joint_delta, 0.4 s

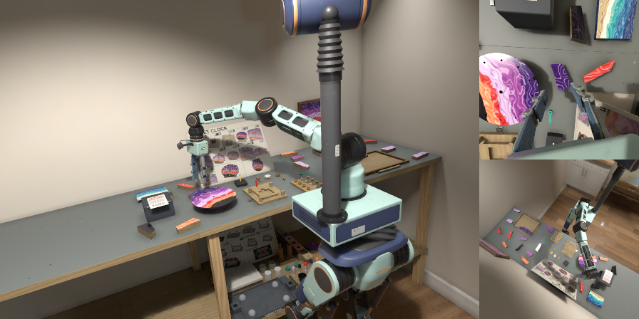R joints -10 71 57 45 -51 78 -62, 631 350 94, 2 9 -100, 95 31 5, 57. Torso joints 363. Base. Camera -759 670 648, 88 -34 -33, -39 -91 -11

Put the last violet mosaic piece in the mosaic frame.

R455543484438496488487500 B500500500
